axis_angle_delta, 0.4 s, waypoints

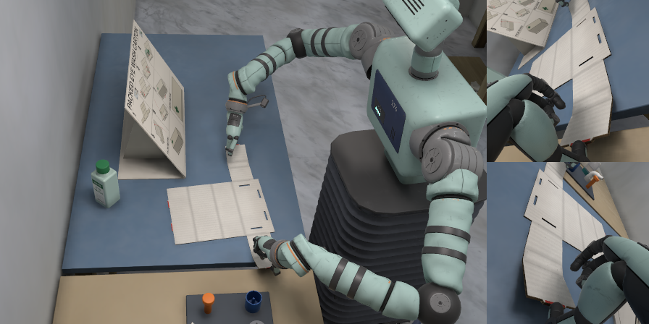R 449 -187 28, 5 9 -100, 41 91 10, 29, tips 12 10 91, 13 67 92, 5 37 63. L 443 214 29, 4 -8 -100, -43 90 -9, 29, tips 12 -10 91, 13 -67 92, 5 -37 62. Base. Camera 729 948 1147, -19 -68 -71, -98 20 7

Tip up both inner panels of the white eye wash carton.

right position: 0.0 1.7 1.6; rotation: 0.83 0.22 -0.51 0.4; gripper: 2.4; thumb: 0.3 0.5 -0.2; index: 0.0 0.0 0.0; middle: 0.0 -0.1 0.0
left position: 0.1 -1.7 1.6; rotation: -0.87 0.26 0.42 0.4; gripper: 2.4; thumb: 0.3 -0.4 -0.2; index: 0.0 0.0 0.0; middle: 0.0 0.0 0.1
